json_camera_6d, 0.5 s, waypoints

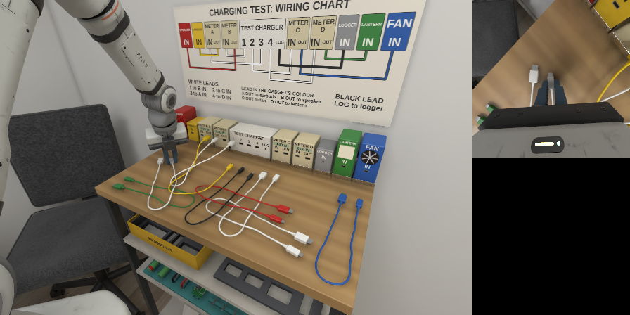R -207 6 779, -5 72 69, 93 -22 29, 12. Base. Camera 398, -5 -87 -50
{"arm": {"position": [-0.207, 0.006, 0.779], "rotation": [-0.358, -0.661, 0.660, 0.932, -0.218, 0.288], "gripper": 0.012}, "base": [0.000, 0.000, 0.000]}

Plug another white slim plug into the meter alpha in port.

{"arm": {"position": [-0.206, -0.046, 0.755], "rotation": [-0.313, -0.669, 0.674, 0.949, -0.194, 0.249], "gripper": 0.000}, "base": [0.000, 0.000, 0.000]}
